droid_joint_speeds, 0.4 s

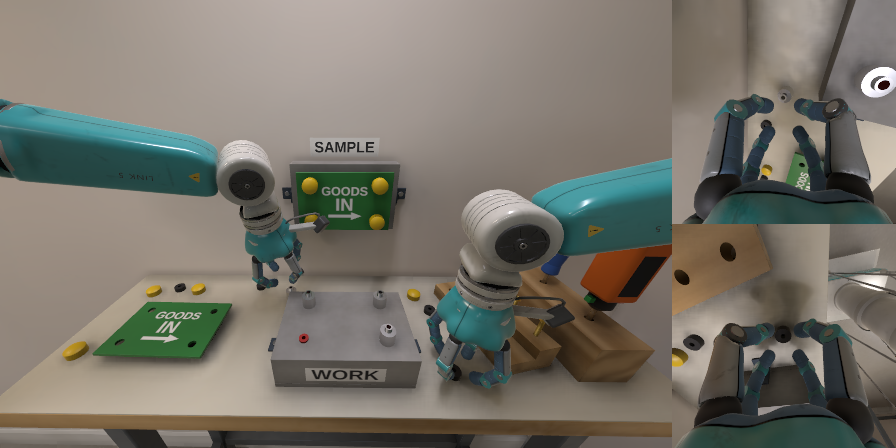R joints 61 44 -86 106 -114 72 133, 378 -177 31, 0 -1 -100, -56 83 0, 34, tips 0 -23 123, 23 0 123, 0 24 123, -24 0 123. L joints 68 32 -79 85 -119 67 -57, 523 102 79, 27 -8 -96, -59 -80 -10, 35, tips 0 24 123, 24 0 123, 0 -24 123, -24 0 123. Torso joints 571. Base. Head 0 25. Camera 168 0 348, 91 0 -42, 0 -100 0

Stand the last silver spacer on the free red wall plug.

[0.00, 0.00, 0.00, 0.00, 0.00, 0.00, 0.00, 0.73, 0.000, 0.000, 0.000, 0.000, 0.000, 0.000, 0.000, 0.000, 0.000, 0.000, 0.000, 0.000, -0.06, -0.17, -0.05, -0.31, -0.05, -0.14, -0.09, 0.72, 0.000, 0.000, 0.000, 0.000, 0.000, 0.000, 0.000, 0.000, 0.000, 0.000, 0.000, 0.000, 0.000, 0.000, 0.000, 0.000, 0.00, 0.00]
